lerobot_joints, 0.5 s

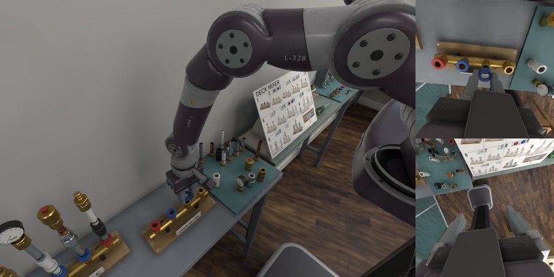R joints -13 4 14 128 0 34 13, 327 -125 383, 0 0 -100, 0 -100 0, 94. L joints 23 60 24 77 0 19 -28, 447 357 107, 0 0 -100, -9 -100 0, 29. Torso joints 941. Base. Camera 124 585 677, 54 -53 -65, -69 -72 1
{"right_j1.pos": -13.5, "right_j2.pos": 4.3, "right_j3.pos": 13.7, "right_j4.pos": 128.4, "right_j5.pos": 0.0, "right_j6.pos": 33.6, "right_j7.pos": 13.5, "right_grip.pos": 100, "left_j1.pos": 23.5, "left_j2.pos": 59.8, "left_j3.pos": 24.3, "left_j4.pos": 76.8, "left_j5.pos": -0.3, "left_j6.pos": 19.0, "left_j7.pos": -28.3, "left_grip.pos": 31, "t1.pos": 941.1, "forward.pos": 0.0, "left.pos": 0.0, "turn_left.pos": 0.0}

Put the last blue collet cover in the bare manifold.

{"right_j1.pos": -13.5, "right_j2.pos": 4.3, "right_j3.pos": 13.7, "right_j4.pos": 128.3, "right_j5.pos": 0.0, "right_j6.pos": 33.7, "right_j7.pos": 13.5, "right_grip.pos": 100, "left_j1.pos": 23.2, "left_j2.pos": 59.9, "left_j3.pos": 24.2, "left_j4.pos": 76.6, "left_j5.pos": -0.3, "left_j6.pos": 19.1, "left_j7.pos": -28.1, "left_grip.pos": 0, "t1.pos": 941.1, "forward.pos": 0.1, "left.pos": 0.0, "turn_left.pos": 0.0}
